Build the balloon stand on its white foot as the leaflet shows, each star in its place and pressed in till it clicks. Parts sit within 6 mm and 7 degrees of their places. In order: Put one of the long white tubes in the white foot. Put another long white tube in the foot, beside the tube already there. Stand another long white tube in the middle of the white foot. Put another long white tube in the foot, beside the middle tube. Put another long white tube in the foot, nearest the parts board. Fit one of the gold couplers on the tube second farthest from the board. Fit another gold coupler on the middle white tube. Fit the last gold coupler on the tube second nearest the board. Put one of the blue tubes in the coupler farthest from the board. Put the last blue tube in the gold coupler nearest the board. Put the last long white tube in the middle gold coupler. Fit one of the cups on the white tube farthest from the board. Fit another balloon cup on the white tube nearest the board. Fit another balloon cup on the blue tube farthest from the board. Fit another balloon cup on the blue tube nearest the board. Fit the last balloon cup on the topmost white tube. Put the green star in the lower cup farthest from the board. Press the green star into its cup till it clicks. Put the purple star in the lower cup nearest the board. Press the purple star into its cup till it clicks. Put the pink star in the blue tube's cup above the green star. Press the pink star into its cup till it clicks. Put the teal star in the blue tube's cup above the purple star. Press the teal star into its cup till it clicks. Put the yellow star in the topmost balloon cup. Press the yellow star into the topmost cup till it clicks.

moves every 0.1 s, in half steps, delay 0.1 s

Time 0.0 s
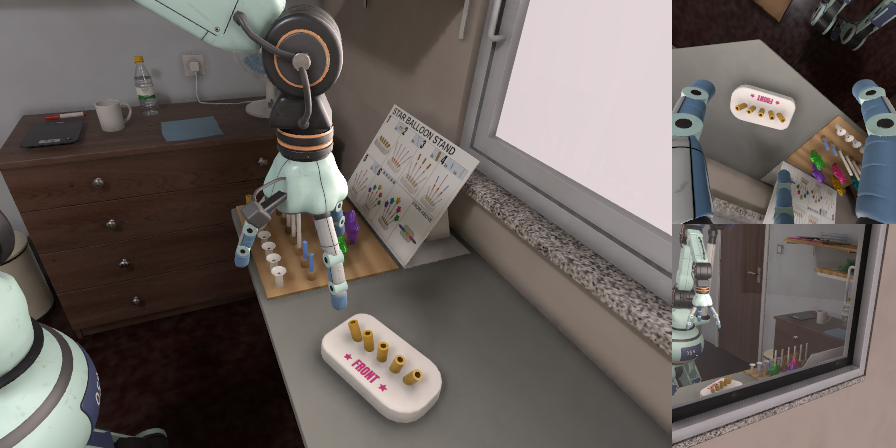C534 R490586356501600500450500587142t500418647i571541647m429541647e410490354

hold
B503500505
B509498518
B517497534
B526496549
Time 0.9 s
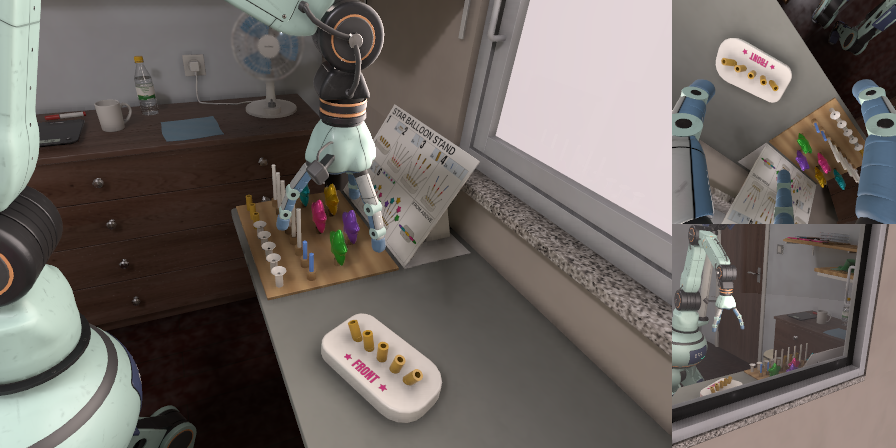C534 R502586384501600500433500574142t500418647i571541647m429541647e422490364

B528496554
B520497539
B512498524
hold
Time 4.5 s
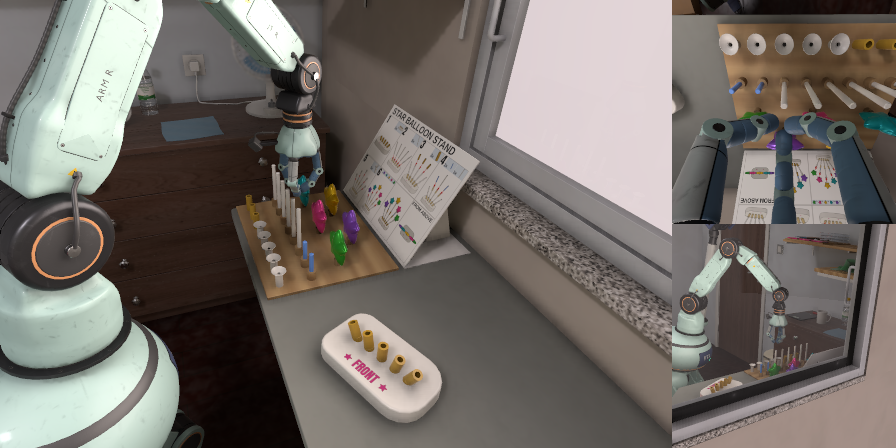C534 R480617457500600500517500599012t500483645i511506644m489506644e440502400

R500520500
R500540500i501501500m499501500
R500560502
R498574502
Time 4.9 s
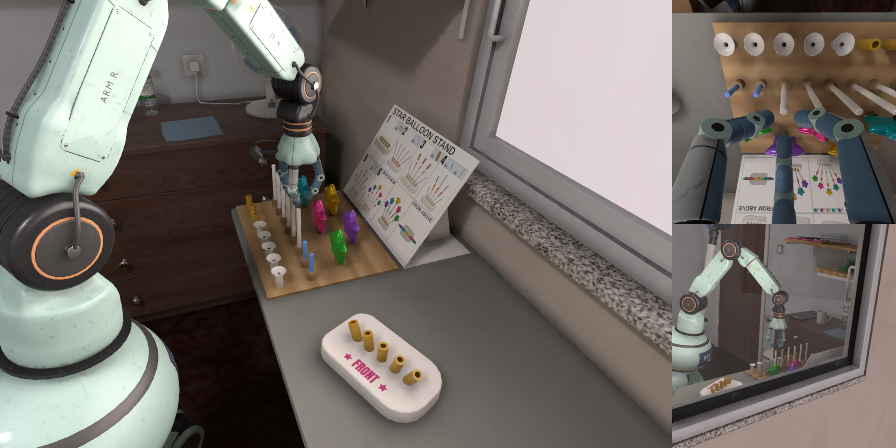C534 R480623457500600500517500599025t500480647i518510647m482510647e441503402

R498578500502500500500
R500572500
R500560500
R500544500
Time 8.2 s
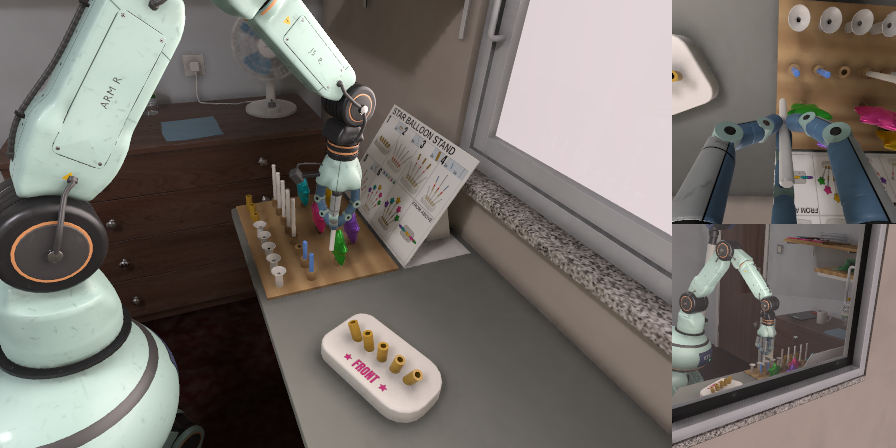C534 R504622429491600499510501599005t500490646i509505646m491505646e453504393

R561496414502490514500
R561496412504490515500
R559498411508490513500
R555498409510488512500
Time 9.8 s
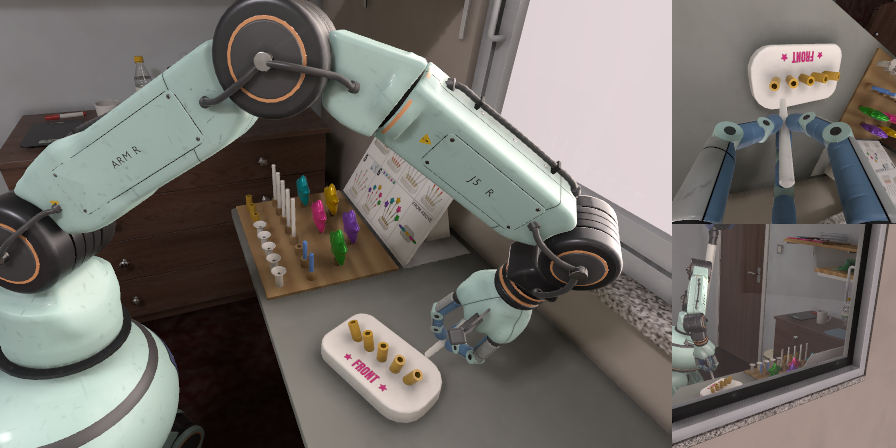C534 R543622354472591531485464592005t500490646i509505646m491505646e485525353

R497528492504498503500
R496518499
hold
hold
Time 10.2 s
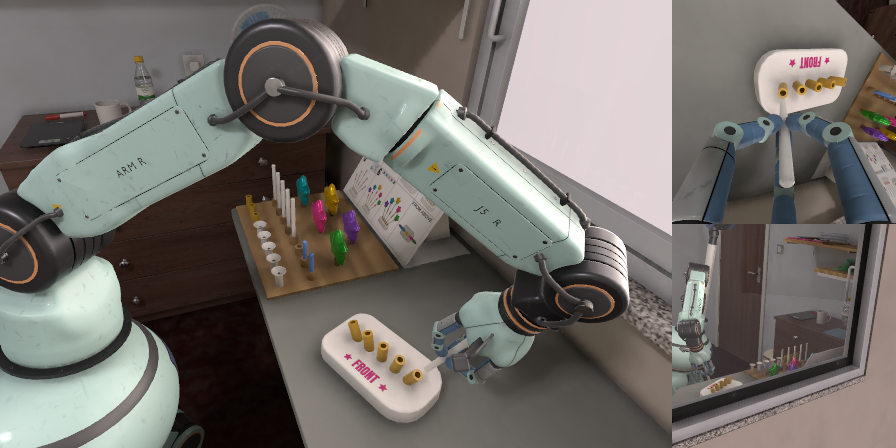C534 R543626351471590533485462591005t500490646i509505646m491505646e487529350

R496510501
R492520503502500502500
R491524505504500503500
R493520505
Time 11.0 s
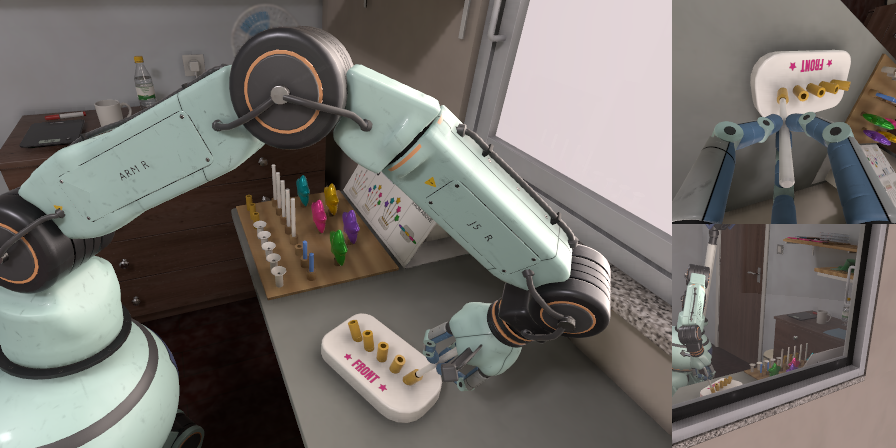C534 R541632353470589534485460591005t500490646i509505646m491505646e488531350

R497508504
R497508504
hold
hold
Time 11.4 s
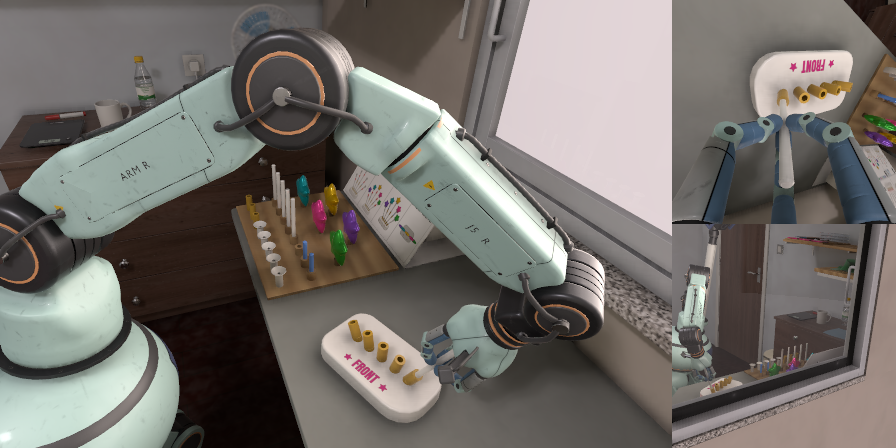C534 R540634353470589534485460591005t500490646i509505646m491505646e489531351

R500500500
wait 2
R498506502
R495514505
R495516507
R495516505
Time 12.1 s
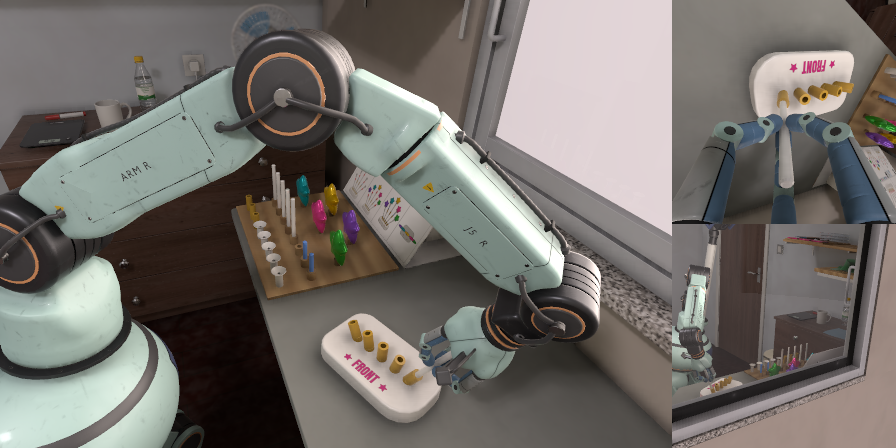C534 R540635354470589534485460591005t500490646i509505646m491505646e489531351

R493516505
R495514505t500506498i492495496m508496496
R497508504t500502499i497498499m503499499
Rt500499500i501501500m499500500
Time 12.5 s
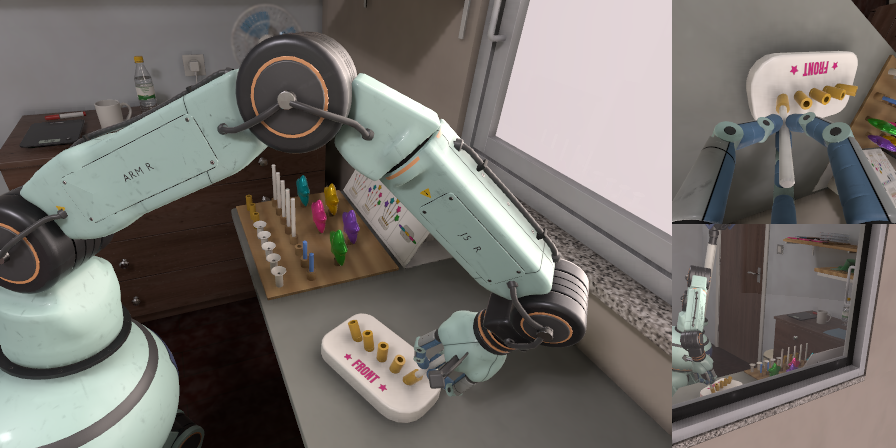C534 R539639355470589534485460591005t500489646i509505646m491505646e490532351

Rt500497500i503502500m497501500
R500502500t500495500i504503500m496502500
Rt500491500i508504500m492505500
Rt500493500i506503500m494504500
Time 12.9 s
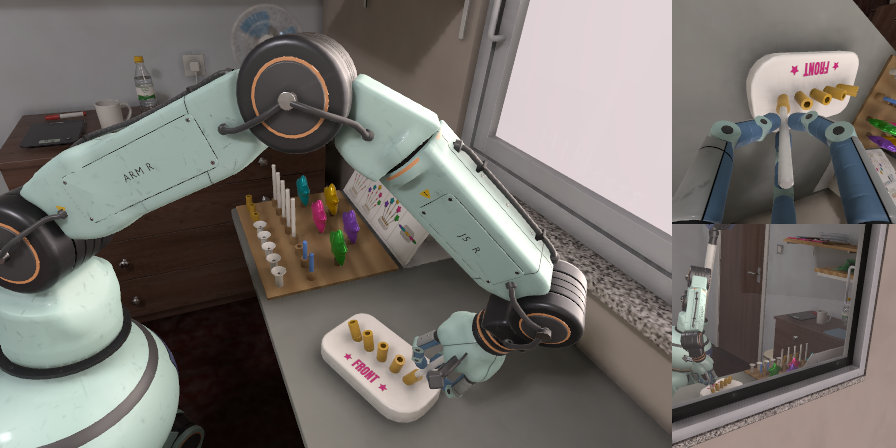C534 R539639355470589534485460591011t500486646i512507646m488506646e490532352

Rt500496500
hold
hold
R505482493
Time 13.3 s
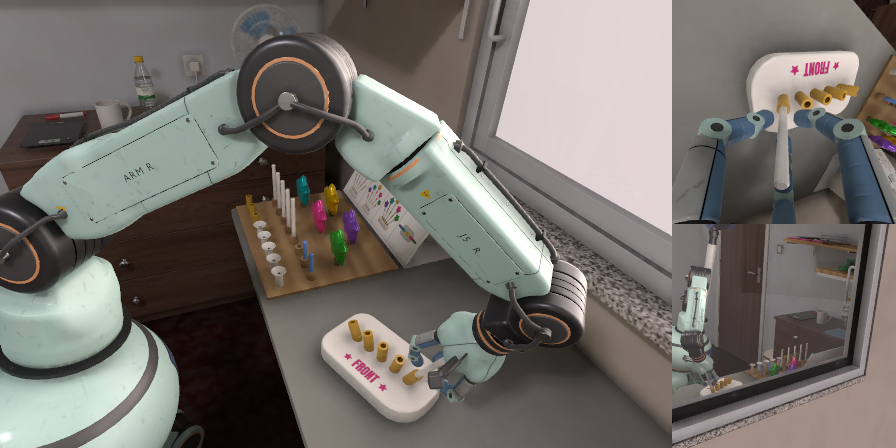C534 R539639355470589534485460591025t500480646i518510647m482510646e490532351

R512462486
R519446478
R521440477
R519438478498502500500
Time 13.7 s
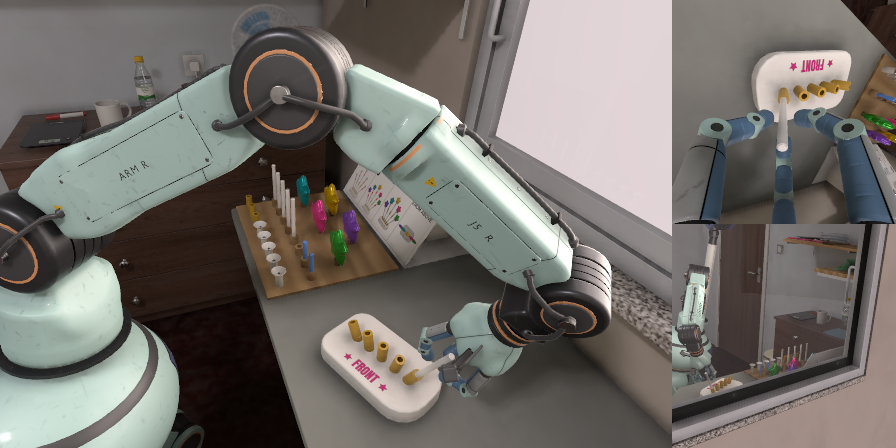C534 R542628351470589534485460591025t500480646i518510647m482510646e488530350

R517442482
R508456497496502497500
R497468518494504499500
R480482544493504503500
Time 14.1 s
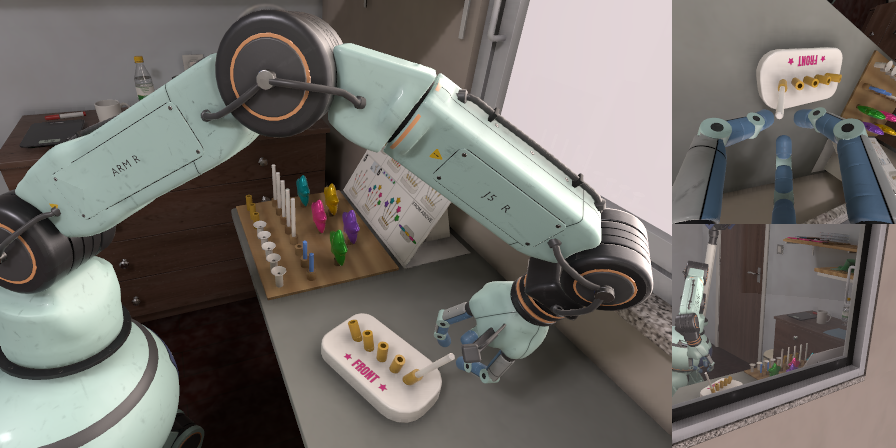C534 R545619350472590532487463592025t500480646i518510647m482510646e486527349

R469494560491502507500
R459502577486502510500
R453506588484506512500
R448508594480506511500
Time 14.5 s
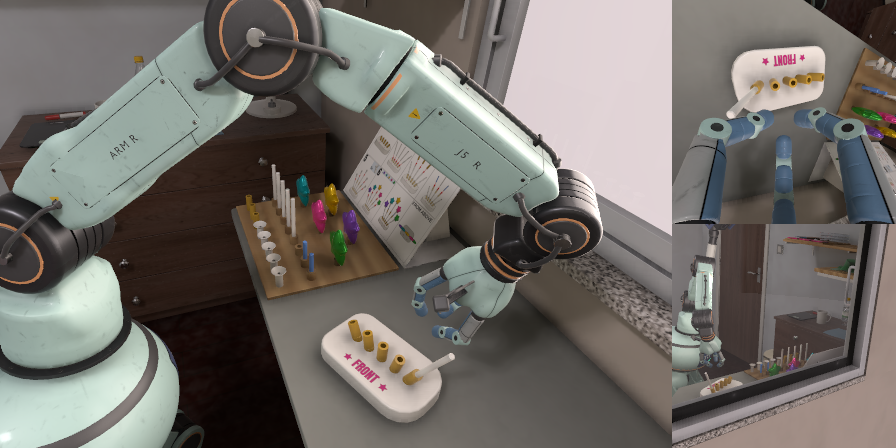C534 R537618364467591526491470595025t500480646i518510647m482510646e482521358

R448510596479506509500
R448510596479508505500
R446508595478508501500
R447506591478508499500
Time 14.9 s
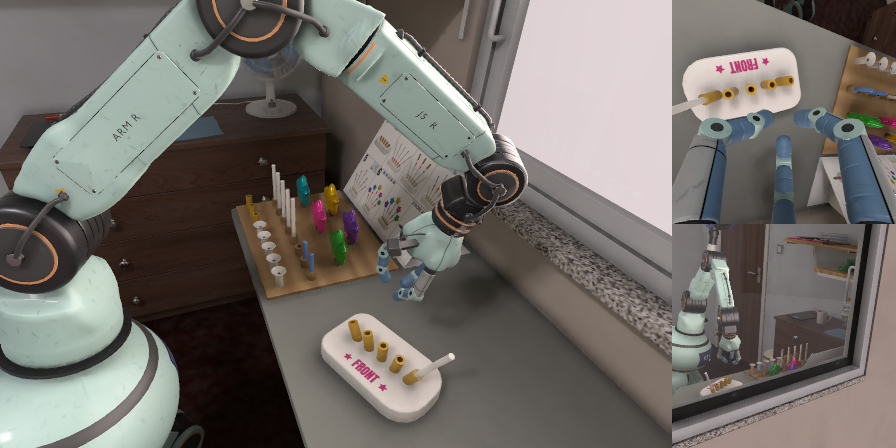C534 R525620384464592513498485599025t500480646i518510647m482510646e476516371

R446504593478508495500
R446502593481508493500
R444502595481508489500
R447500591486508488500
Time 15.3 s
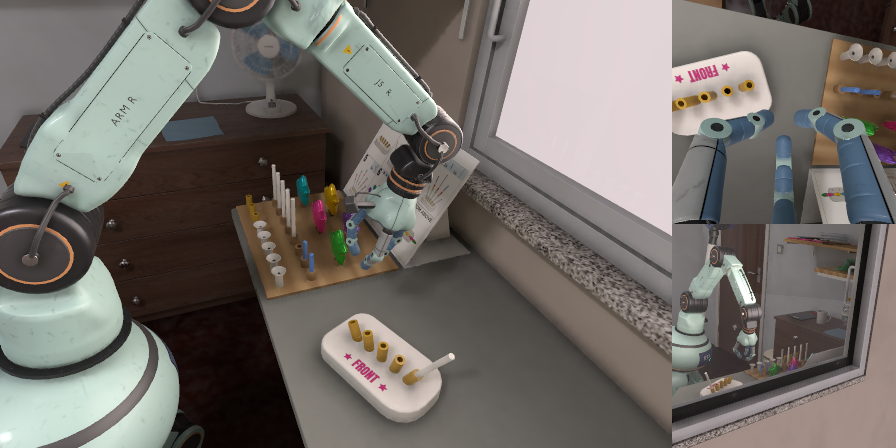C534 R514621405468595500504501600025t500480646i518510647m482510646e467511383

R444498593488508484500
R445498591490508484500
R444496593494506483500
R444494593498506484500
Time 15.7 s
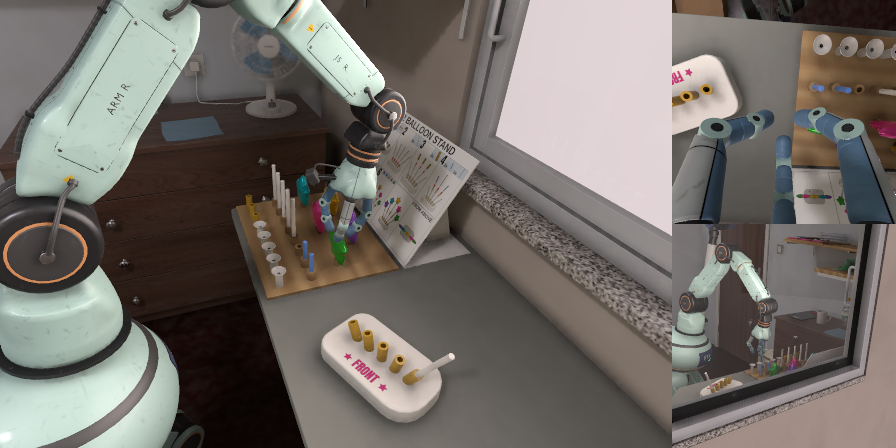C534 R502621425480598492510510599025t500480646i518510647m482510646e457507393

R445494589500506484500
R445492591504506484500
R445492591506504485500
R445492591508502487500
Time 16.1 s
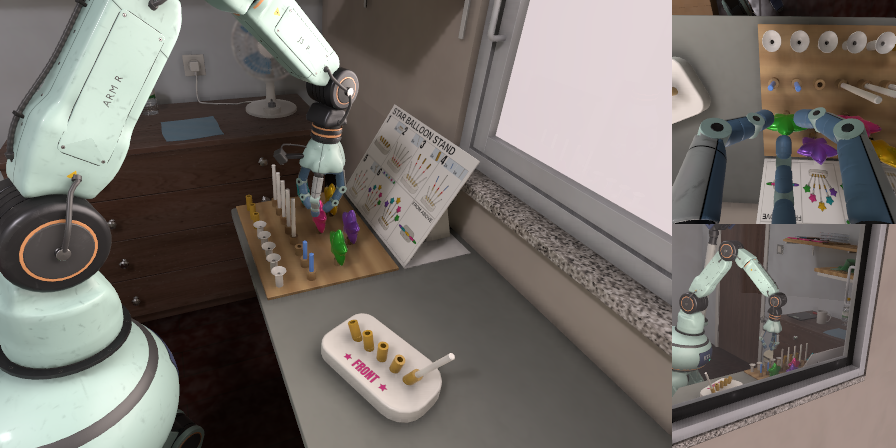C534 R488619447493600494516507599025t500480646i518510647m482510646e446504400

R447494589510502489500
R455498578509502491500
R463506563509500495500
R473516545
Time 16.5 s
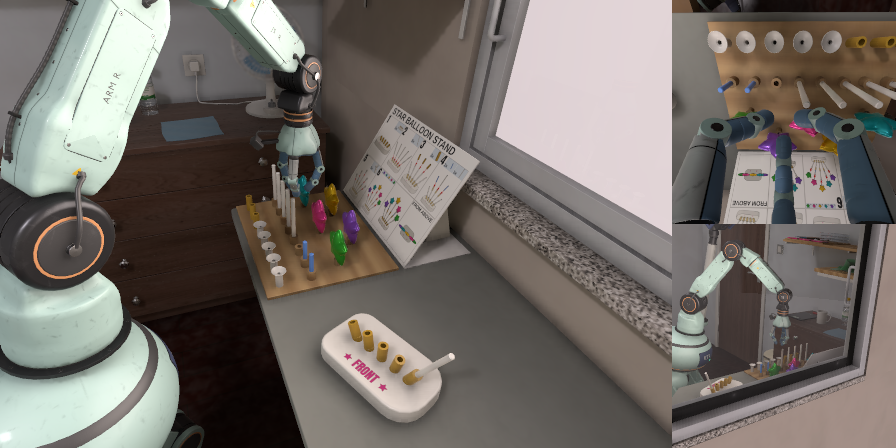C534 R479619463500600499517501599025t500480646i518510647m482510646e441504404

R484522526502500500500
R494514513
R499506504500500500500
hold
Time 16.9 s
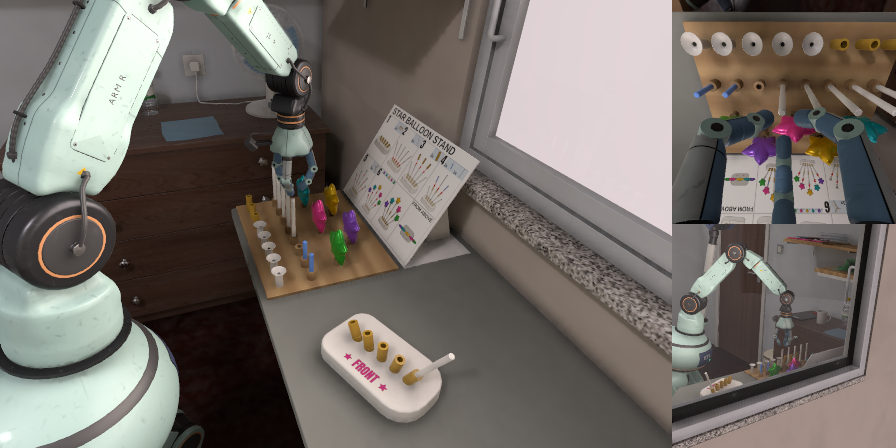C534 R476622469500600500517500599025t500480646i518510647m482510646e441507408

hold
R500516498
R498534498
R500550498
R500560500
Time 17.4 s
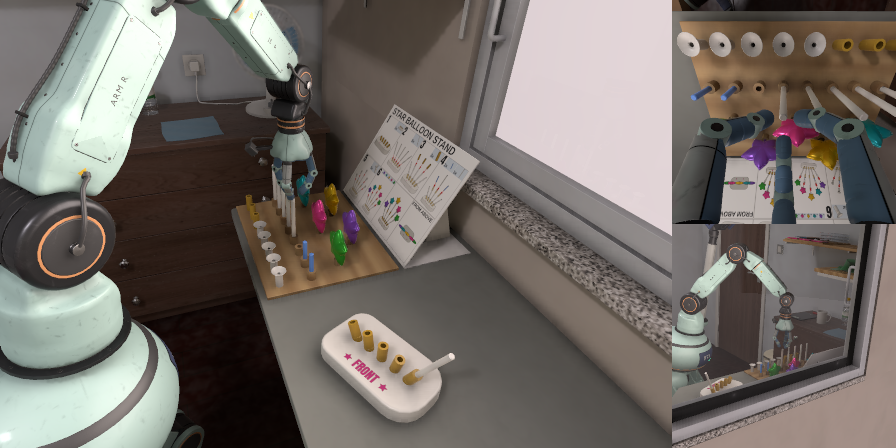C534 R476626468500600501517499599025t500480646i518510647m482510646e442508410

R500562500
R500562500
R500550500
R500536500
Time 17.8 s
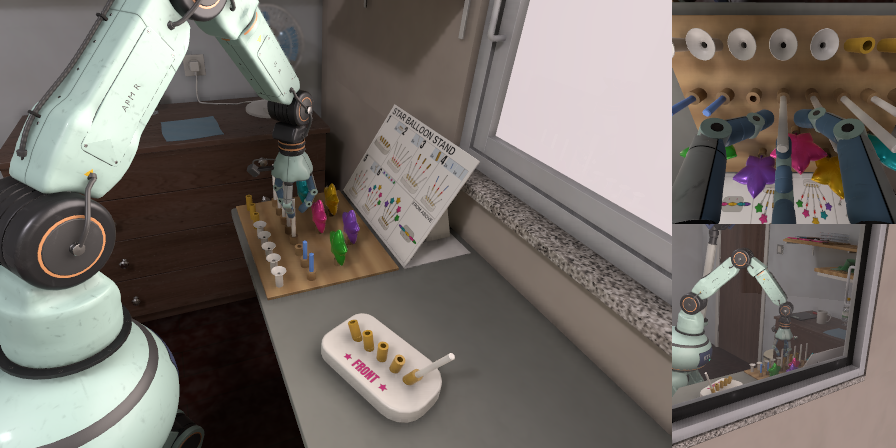C534 R476639468500600500517500599025t500480646i518510647m482510646e445514415

R500518500
hold
hold
Rt500505500i496498500m504498500
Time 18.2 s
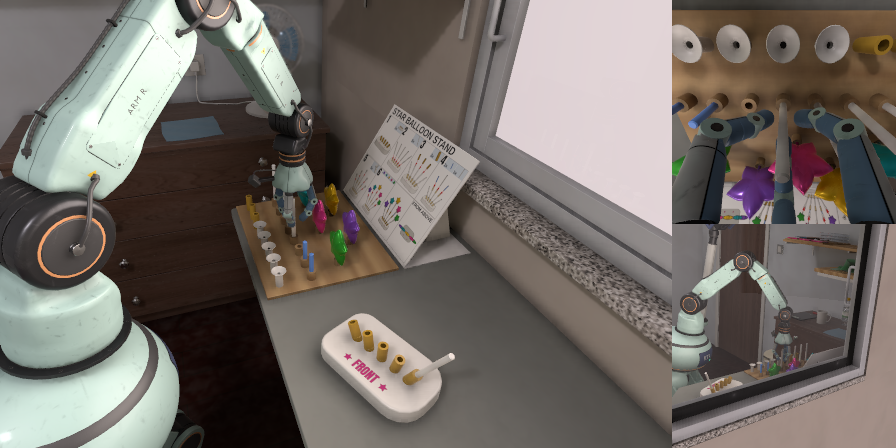C534 R476644468500600501517499599025t500480646i518510647m482510646e447517417

hold
Rt500505500i496498500m504498500
Rt500505500i496497500m504498500
Rt500505500i496497500m504498500
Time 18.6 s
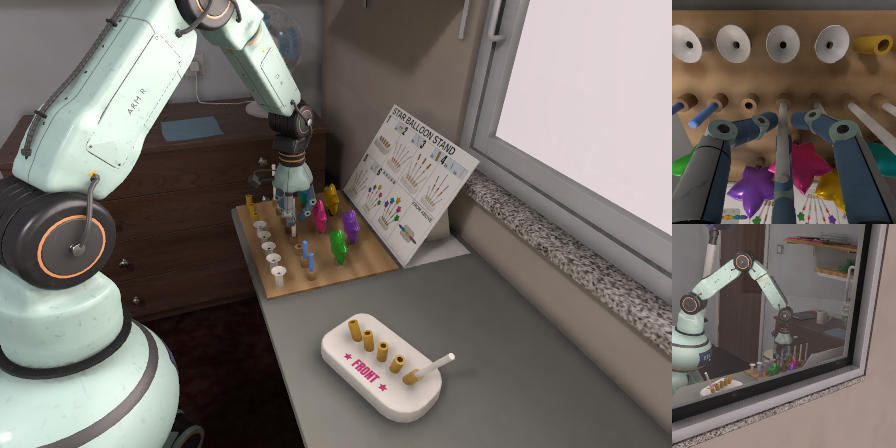C534 R476644468500600501517499599016t500485647i514508647m486508647e446517417

Rt500505500i496497500m504498500
Rt500505500i495498500m504498500
Rt500503500i495498500m505497500
Rt500502498i496498497m504498497
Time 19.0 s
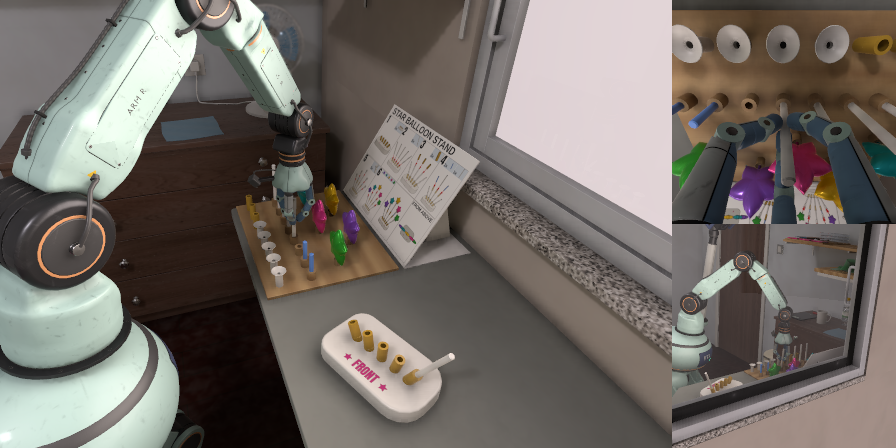C534 R476643468500600501517499599007t500490647i510506648m489506647e446517417

Rt500505496i492495494m508495494
Rt500509495i489493492m511494492
Rt500508496i489494494m511494494
hold
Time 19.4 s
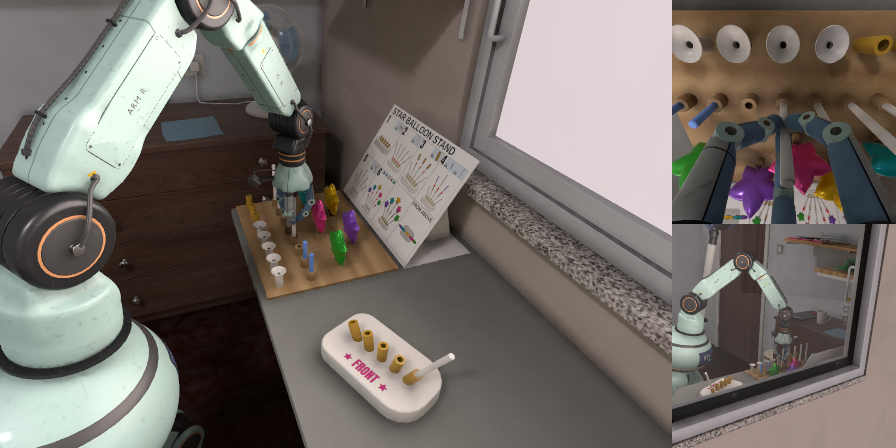C534 R476644468500600501517499599005t500491646i509505646m490505646e446517417

hold
R500482500m510495494
R500462500
R500454498
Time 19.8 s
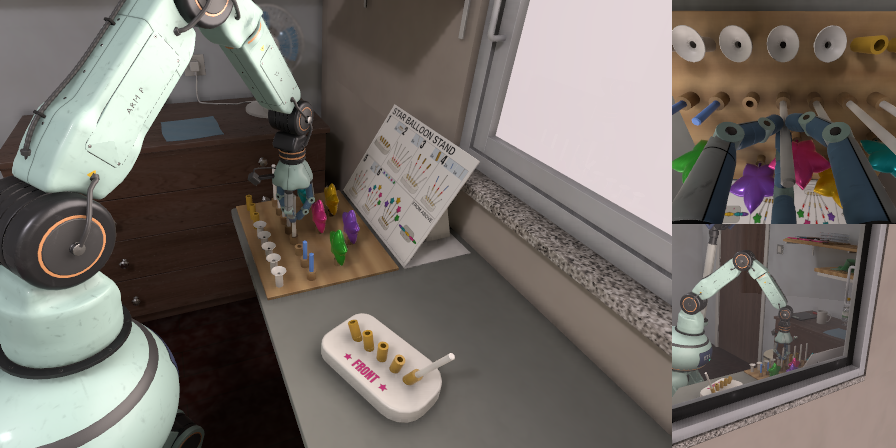C534 R476641468500600501517499599005t500491646i509505646m490505646e446516416

R505454493
R519454478502498502500
R534456460502496502500
R549460440502494502500
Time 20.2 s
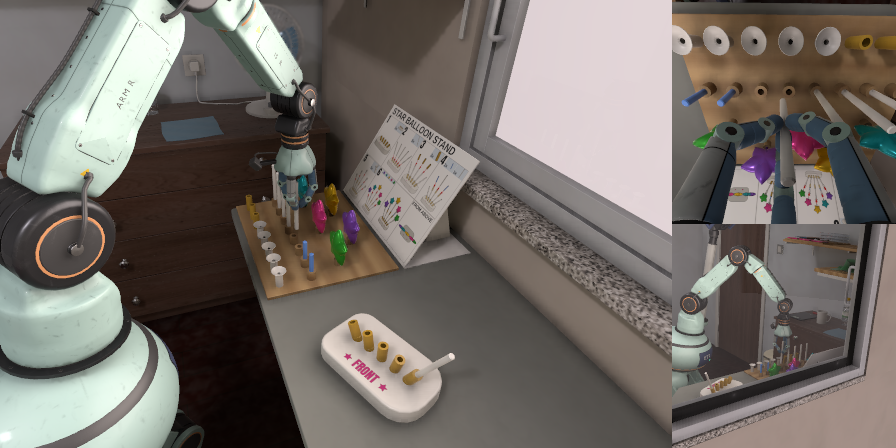C534 R479631465499600502516498599005t500491646i509505646m490505646e444510411

R557462427504494503500
R562466418504492503500
R561474414504490503500
R561478412504490503500
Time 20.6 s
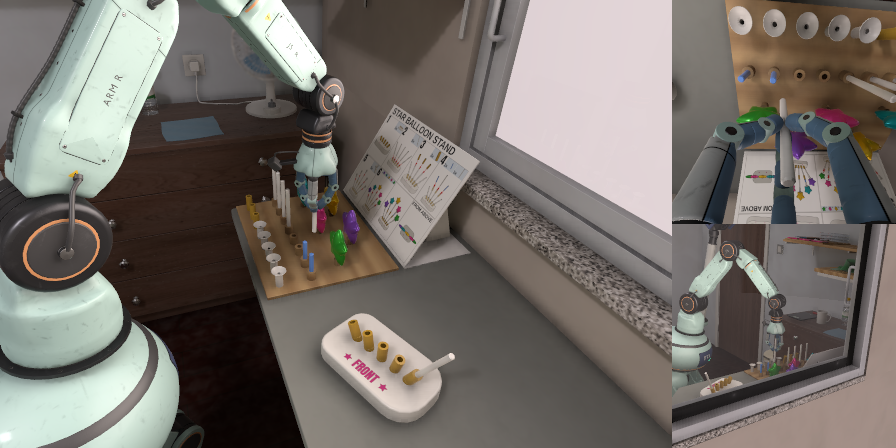C534 R491623449498600505510496599005t500491646i509505646m490505646e446504400

R559480411504490503500
R555484411504490503500
R553488409506488503500
R554492407506488503500
